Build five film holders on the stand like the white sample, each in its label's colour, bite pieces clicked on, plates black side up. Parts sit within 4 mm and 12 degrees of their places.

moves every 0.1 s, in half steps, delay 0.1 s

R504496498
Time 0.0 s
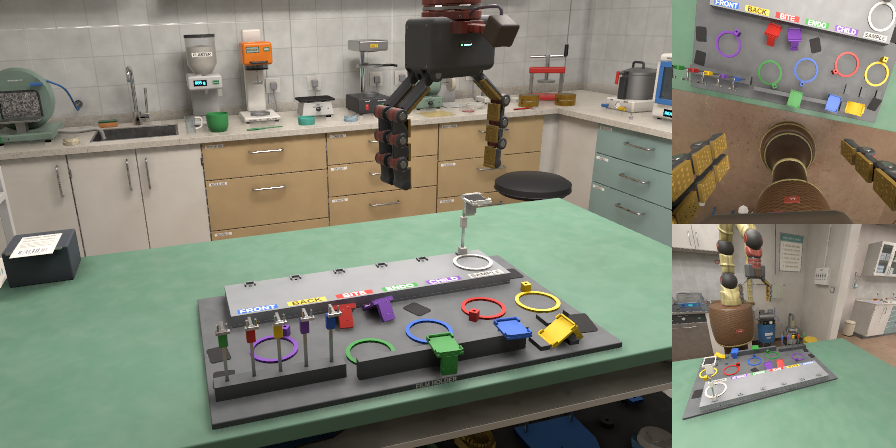C520 R530548418500600501587500549132e577426339

B502501500
B508504499
B517507497
R497500503 B525510496
B531513495
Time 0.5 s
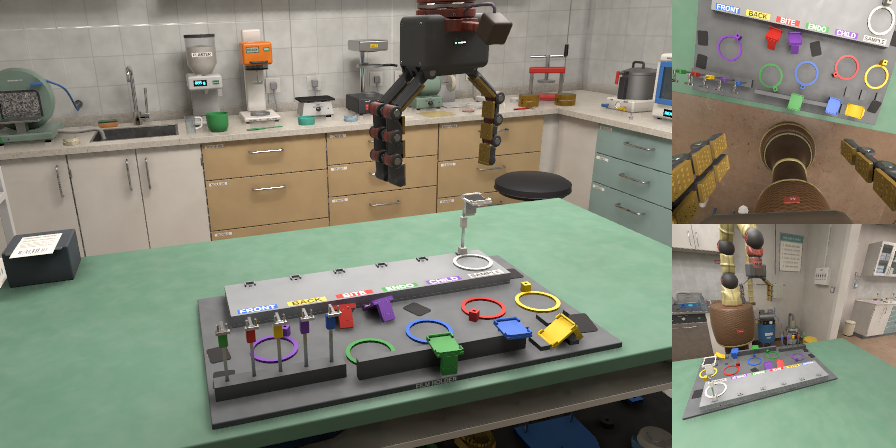C520 R526547422499600501588500548132e571426344

B535516494
B537517493
B537516494
B535515495
B531513495
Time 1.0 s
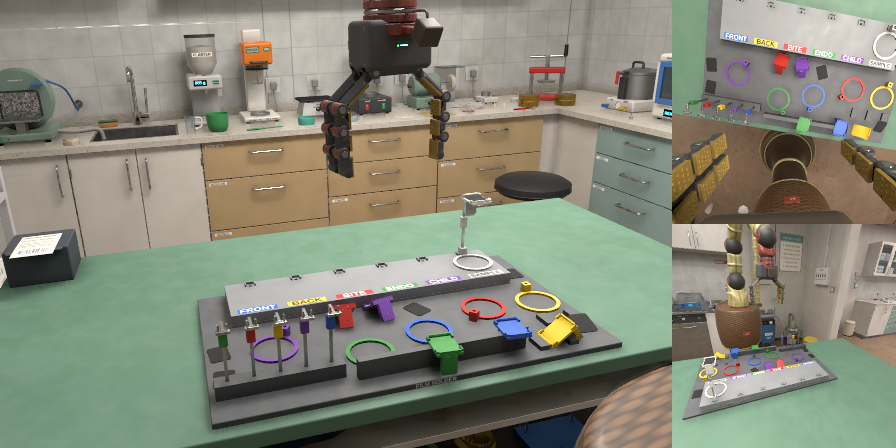C520 R513548434500600501589500546132e560426354

B524510496
B516507497
B508503499
hold
hold
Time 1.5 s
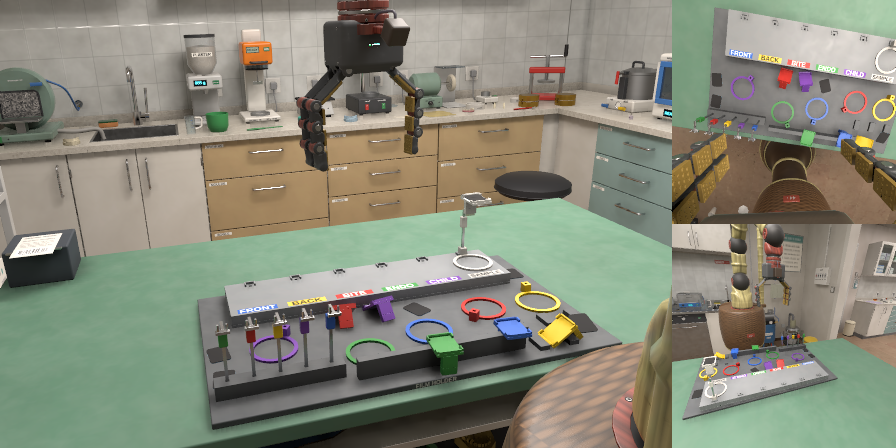C520 R507548441500600501589500546132e552425360

hold
hold
hold
hold
hold
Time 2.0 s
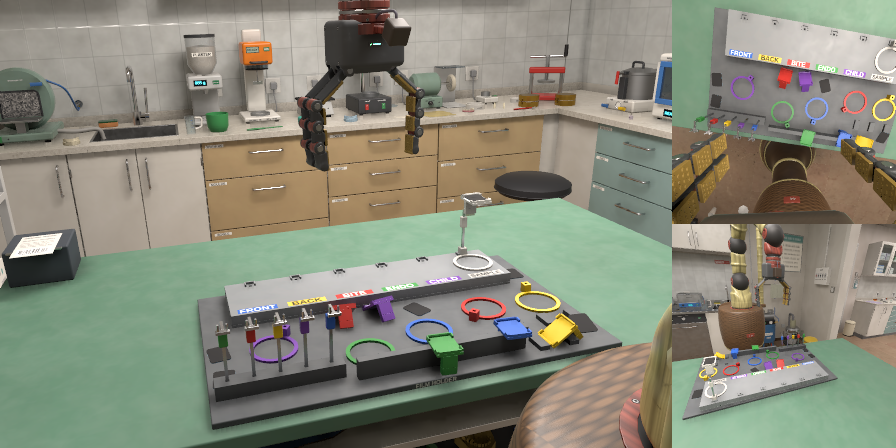C520 R507548441500600501589500546132e551426361

hold
R507496498500490500460
R511498500500476500460
R516508501500458500460
R520518499499446501500
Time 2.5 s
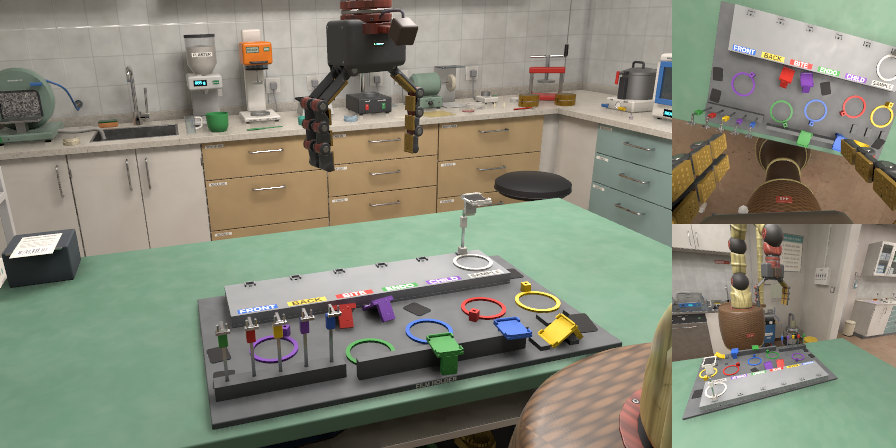C520 R509548441500600501581500559131e552426361

R523526499499440501460
R524530498501440501460
R524532498501440501460
R523534496500440500460
R523532499500438500460
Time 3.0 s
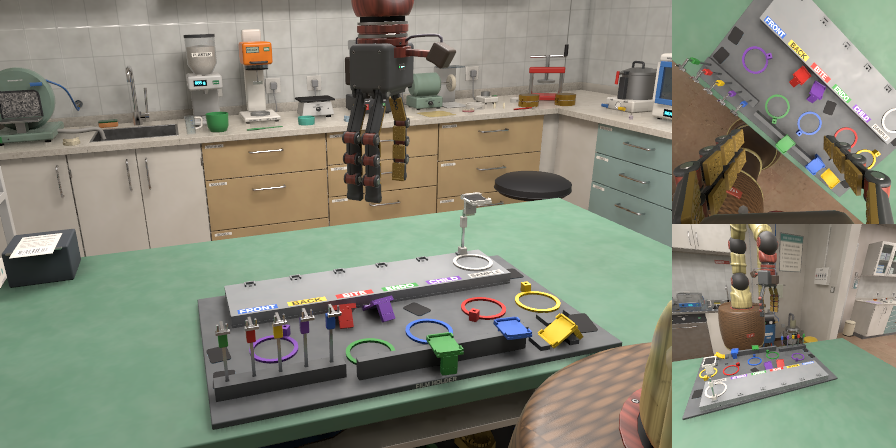C520 R514557441499600500540500592090e552427364

R523536499500438500460
R524536498500438500460
R523538496500440500460
R523536496500440503467
R523538496500438503500
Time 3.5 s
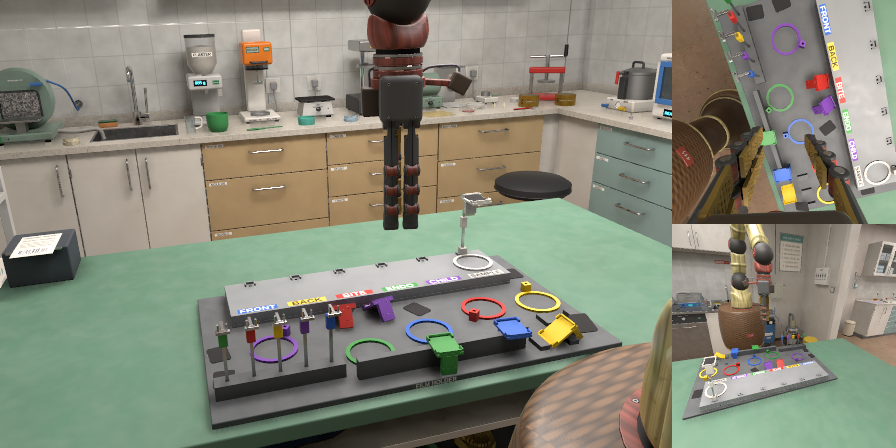C520 R519567441499600499487500599044e552430368

R523538499500438500500
R523540499500438500500
R523540499500438500500
R523542496500438500500
R521542498501438501500
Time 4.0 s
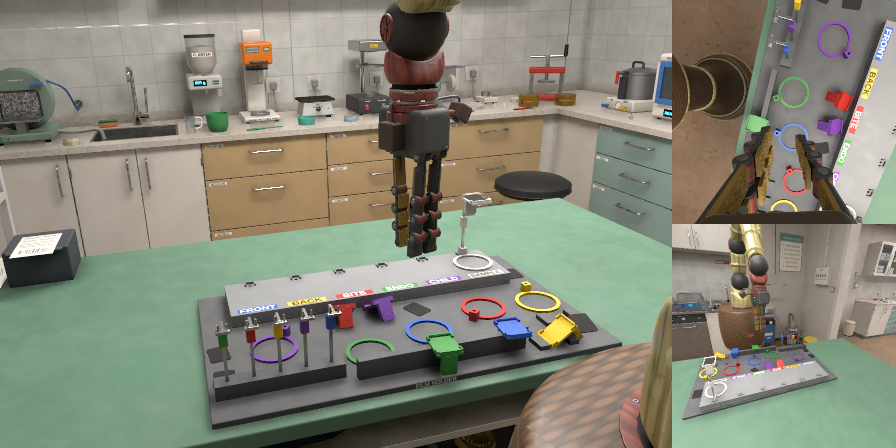C520 R524578441500600499437501578030e551434374

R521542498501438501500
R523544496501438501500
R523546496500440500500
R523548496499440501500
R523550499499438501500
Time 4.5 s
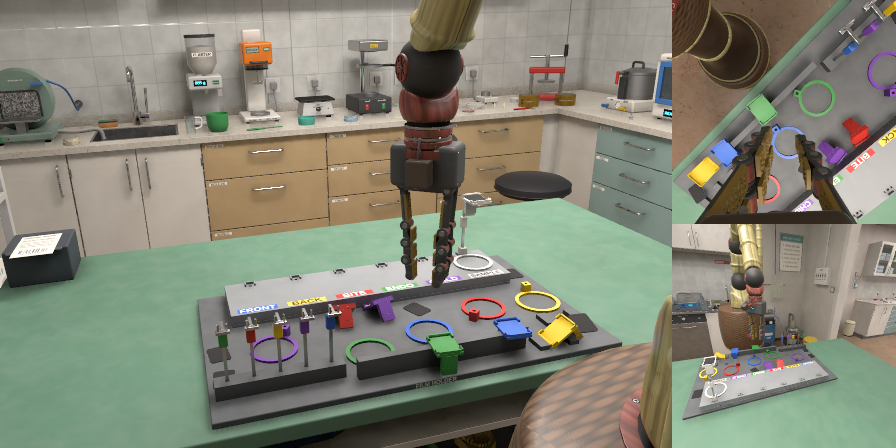C520 R529590441500600498406500535030e551439381

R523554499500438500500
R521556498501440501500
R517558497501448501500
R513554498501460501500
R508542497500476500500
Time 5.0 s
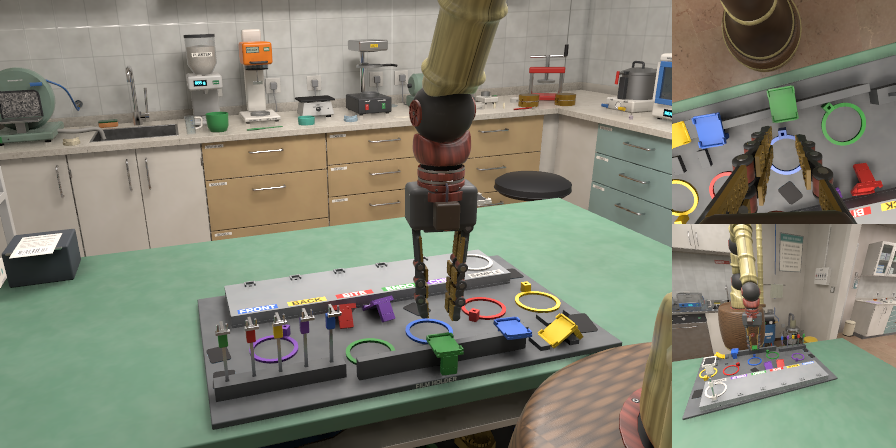C520 R533605441500600498401500488030e550447390

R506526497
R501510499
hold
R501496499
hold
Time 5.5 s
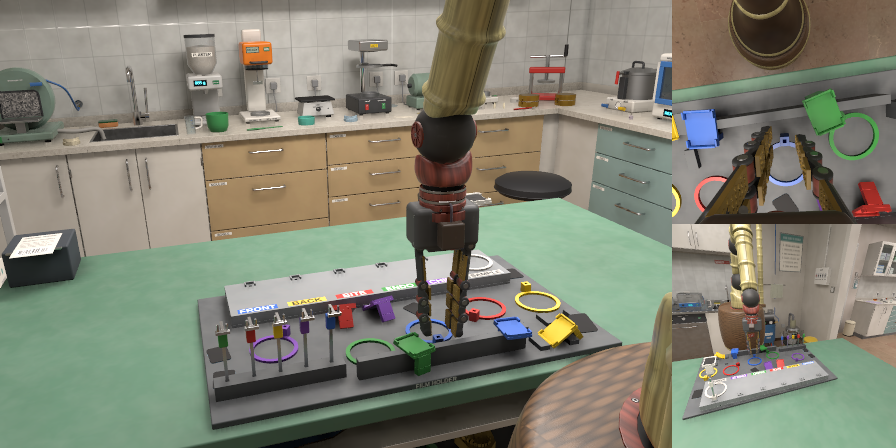C520 R534609441500600498401500484030e550449392

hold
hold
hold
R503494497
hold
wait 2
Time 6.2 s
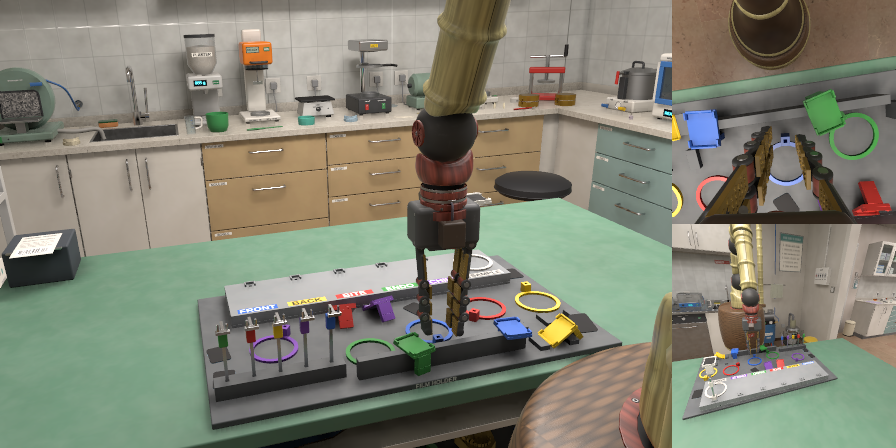C520 R534608441500600498401500484030e550449392

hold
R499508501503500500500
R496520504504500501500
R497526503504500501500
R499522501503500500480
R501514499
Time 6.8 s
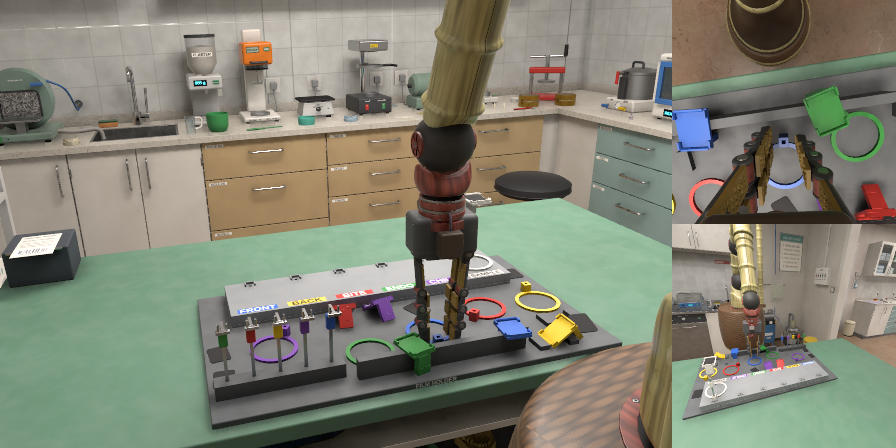C520 R533613442500600501401500484030e549452394

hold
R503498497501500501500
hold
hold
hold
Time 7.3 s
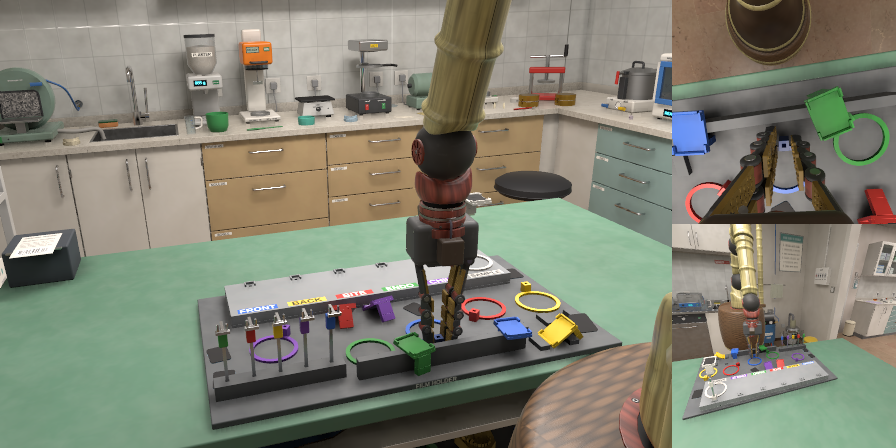C520 R533614442500600501401500484014e549452395

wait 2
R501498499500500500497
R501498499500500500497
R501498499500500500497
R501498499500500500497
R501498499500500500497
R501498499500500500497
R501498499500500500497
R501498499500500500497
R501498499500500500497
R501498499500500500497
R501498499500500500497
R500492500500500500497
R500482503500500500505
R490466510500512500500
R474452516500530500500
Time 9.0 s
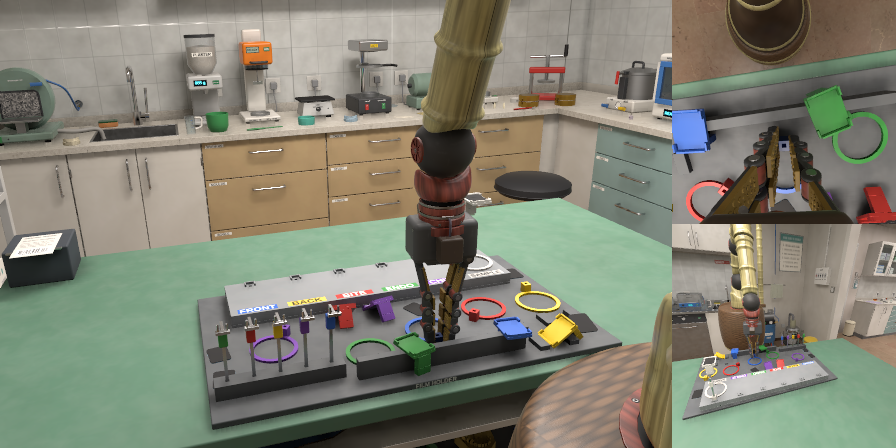C520 R533612442500600501401500485012e549451393

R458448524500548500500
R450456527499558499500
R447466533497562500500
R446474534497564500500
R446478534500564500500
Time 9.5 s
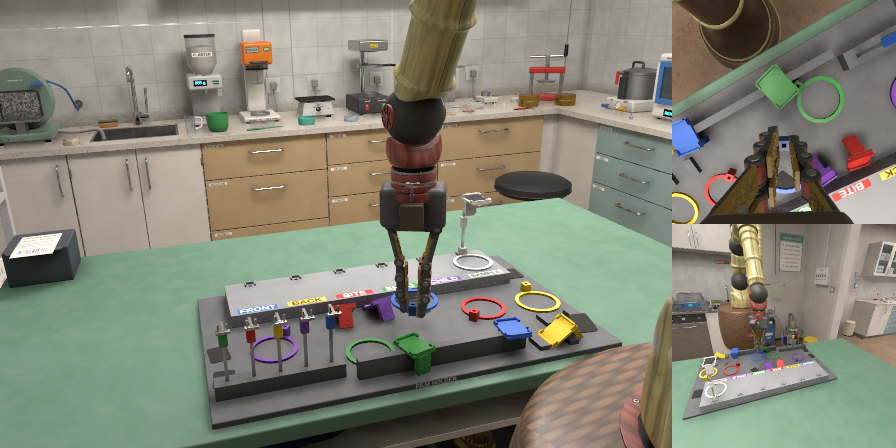C520 R521602449500600500404501529012e544449392

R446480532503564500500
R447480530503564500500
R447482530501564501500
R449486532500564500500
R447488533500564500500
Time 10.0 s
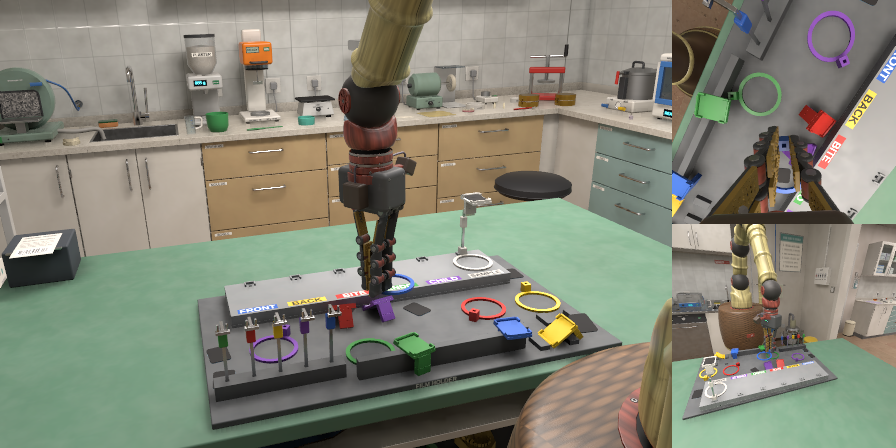C520 R509598456501600500431500572012e539451393

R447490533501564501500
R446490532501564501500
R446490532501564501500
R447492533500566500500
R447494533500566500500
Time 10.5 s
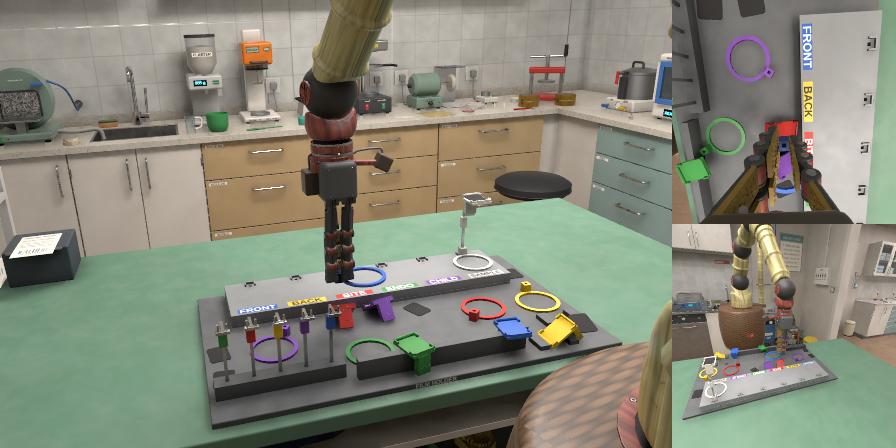C520 R494596465500600500479500598012e532456397

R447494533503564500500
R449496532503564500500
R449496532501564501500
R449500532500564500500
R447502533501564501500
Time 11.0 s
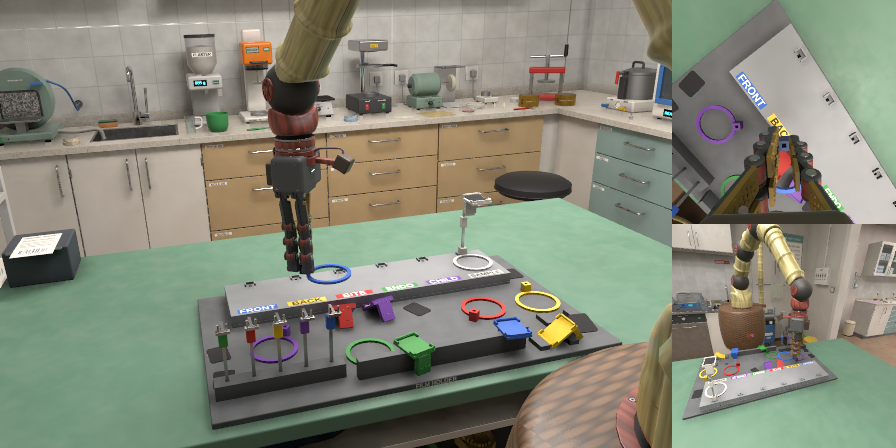C520 R479596474500600499541500591012e523465403

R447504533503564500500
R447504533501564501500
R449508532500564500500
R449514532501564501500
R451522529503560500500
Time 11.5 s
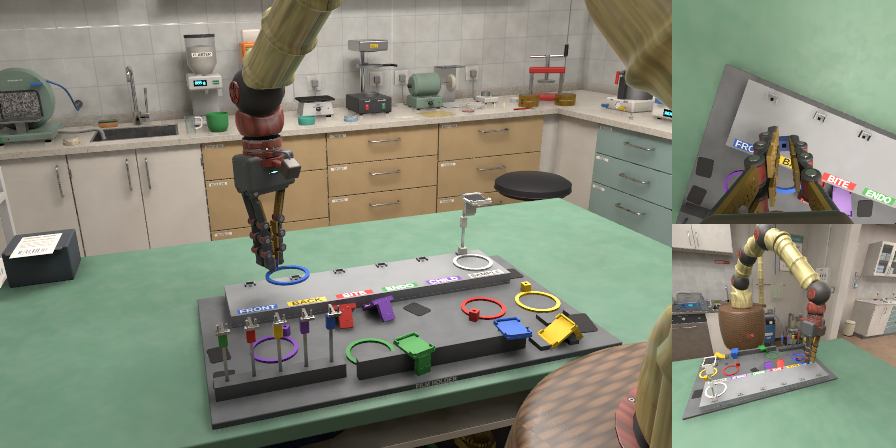C520 R465598483501600499583500556012e515477408

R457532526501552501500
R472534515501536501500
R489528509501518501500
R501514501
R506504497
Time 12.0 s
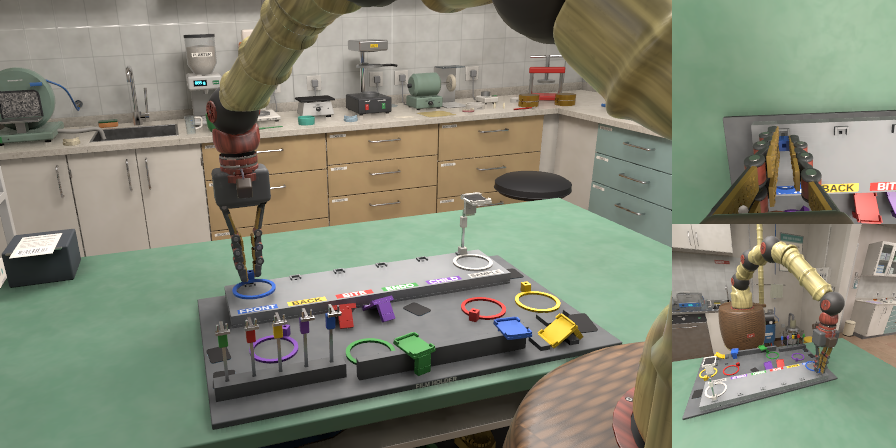C520 R456606488500600500597500526012e511487411

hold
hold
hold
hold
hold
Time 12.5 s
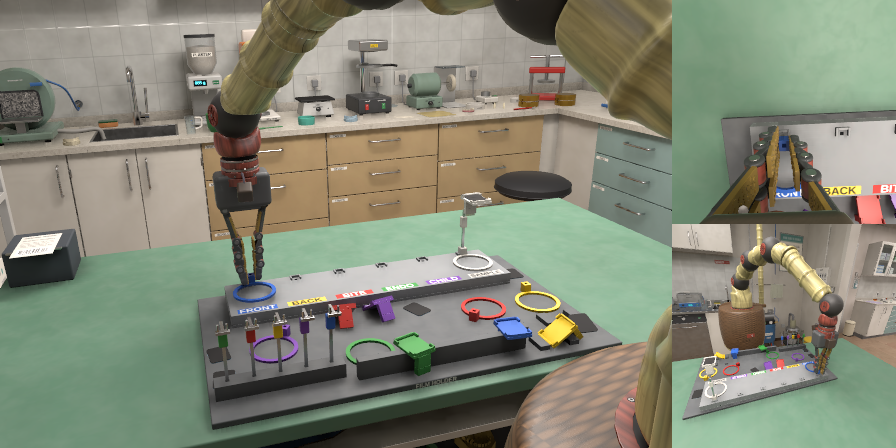C520 R456606487500600500596500526012e511487411

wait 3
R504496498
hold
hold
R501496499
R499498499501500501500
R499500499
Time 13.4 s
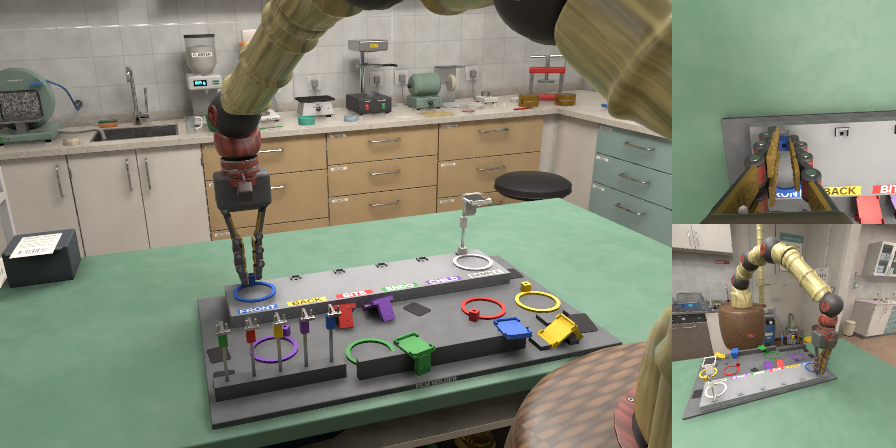C520 R456606487500600500596500526012e511487411

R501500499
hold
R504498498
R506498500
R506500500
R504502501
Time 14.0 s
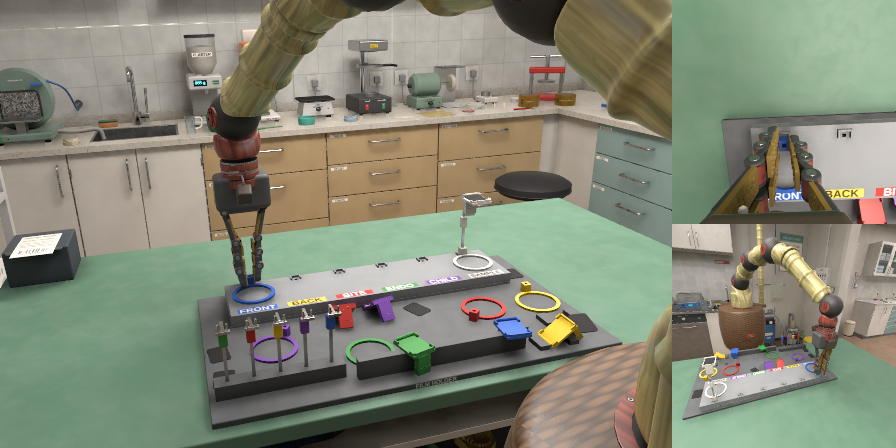C520 R456607488500600500596500526012e511487411

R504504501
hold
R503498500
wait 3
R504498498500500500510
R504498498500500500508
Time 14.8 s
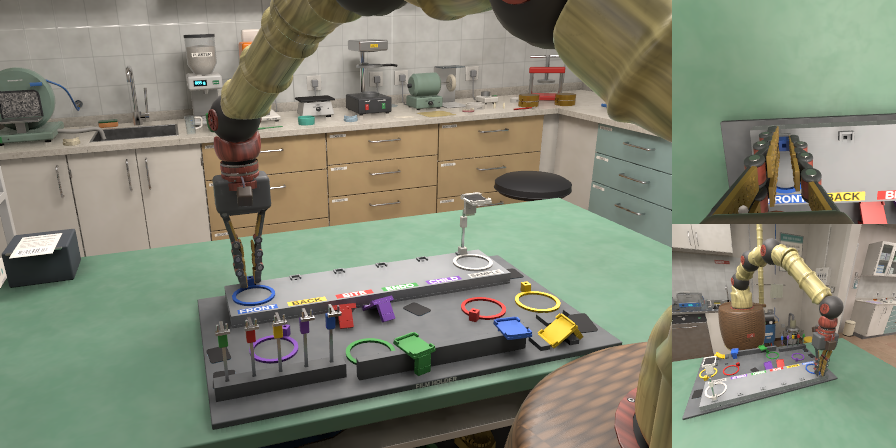C520 R456608488499600500596500526012e511489412

hold
hold
hold
hold
R501488499500500500503
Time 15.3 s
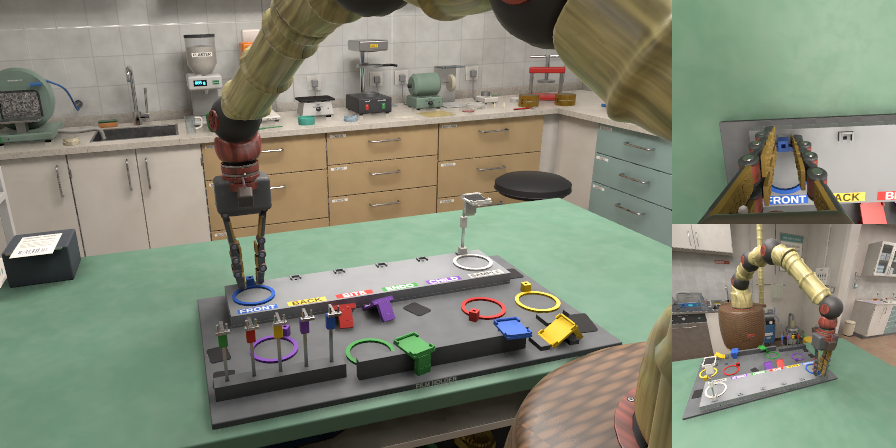C520 R456608488500600500596500526020e511489412

R503478500
R507468490500504500510
R516468474500512500500
R528474449501522501500
R540480428503534500500
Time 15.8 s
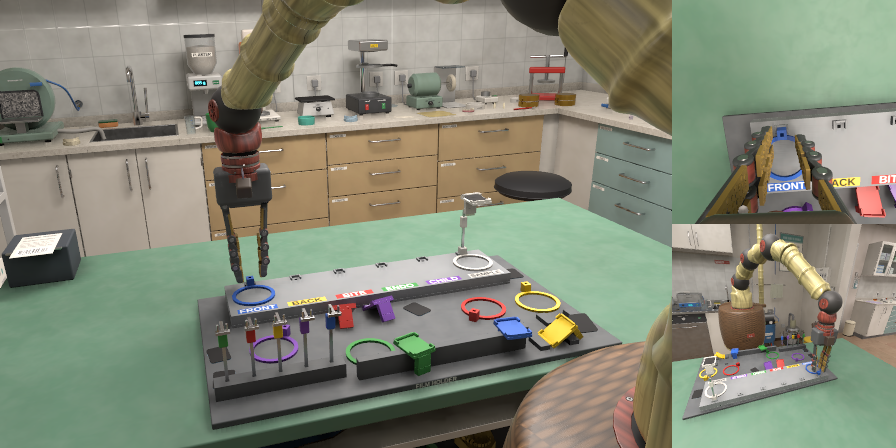C520 R458603484499600500598500519030e513481408

R548486411500542500500
R550494405499546499500
R551502408499544499500
R548508411499544499500
R543512422500538500500
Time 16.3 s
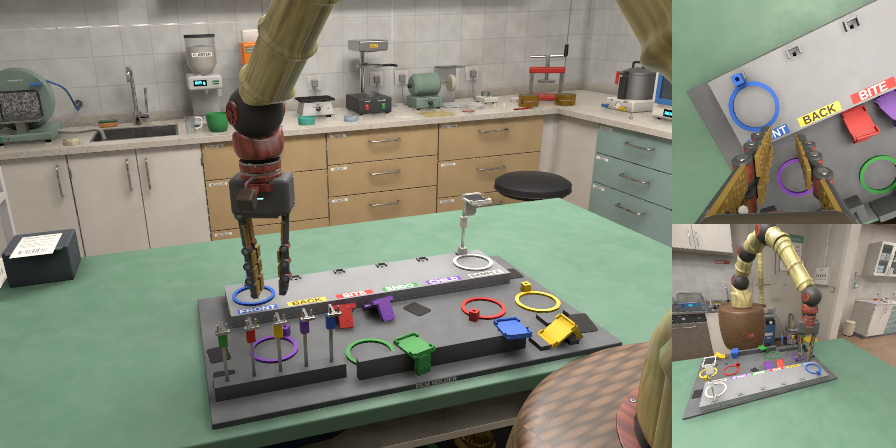C520 R469603463500600501599501485030e517466399

R533518441500528500500
R521520462499516499500
R509520484499508499500
R503514497
hold
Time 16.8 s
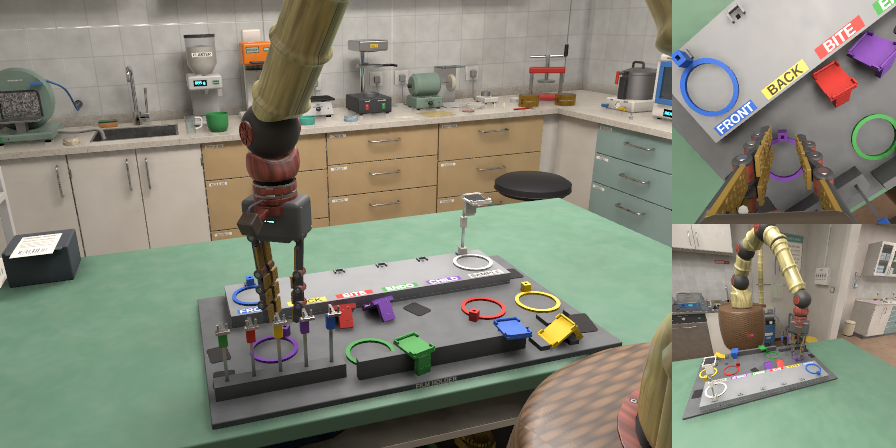C520 R475608453500600501594500467030e519463394

hold
hold
hold
hold
hold
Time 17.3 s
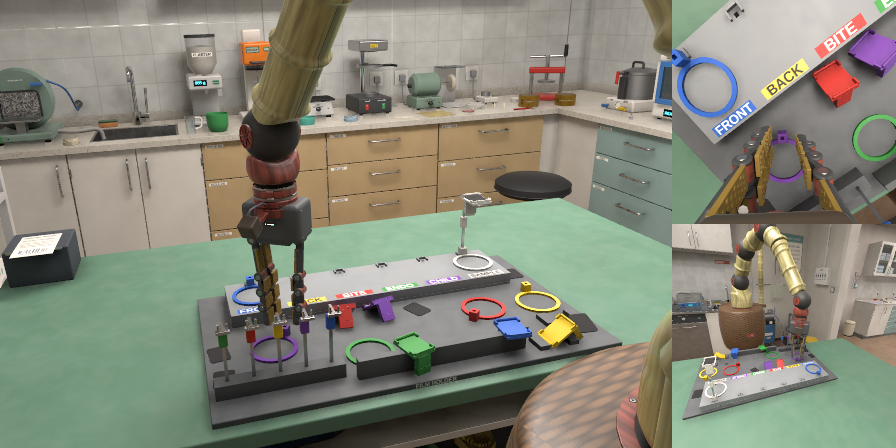C520 R475609453500600501594500467030e519463394

hold
hold
R503496500
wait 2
R500508500
R500518500499500501500
R501524499
R503518500500500500479
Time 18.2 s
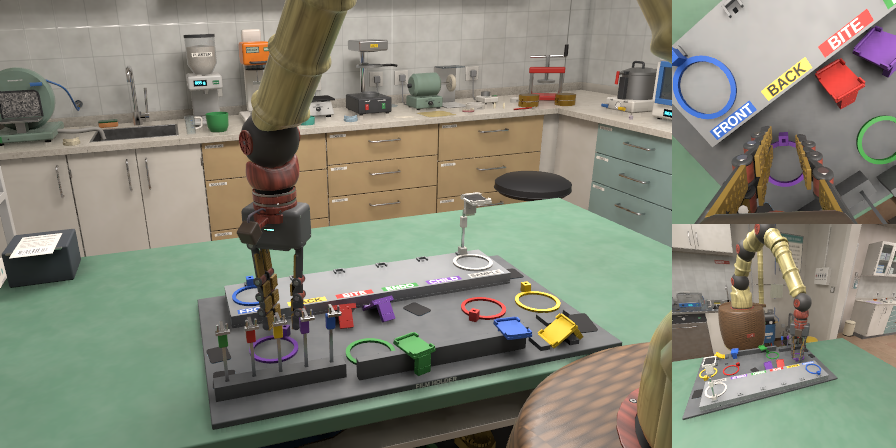C520 R474612453500600501594500467030e518465396

R504512498
R503504497
hold
hold
hold
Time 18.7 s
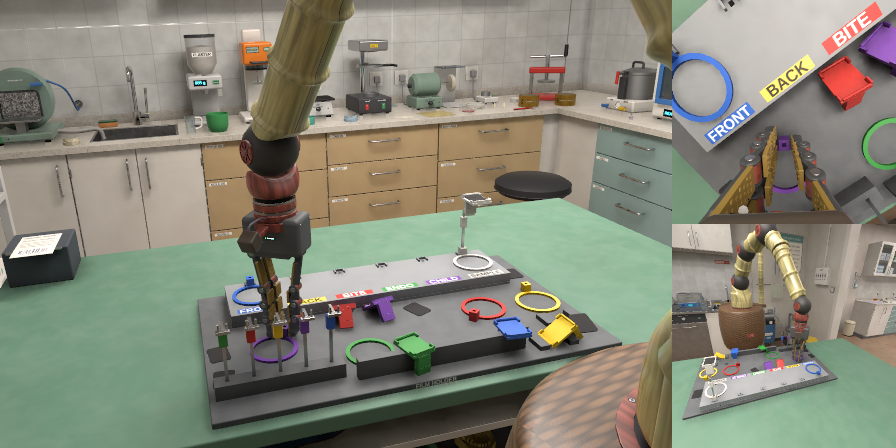C520 R474614453500600501594500467013e517467396

hold
hold
R503496500501500501497
R503496500501500501497
R503496500500500500497
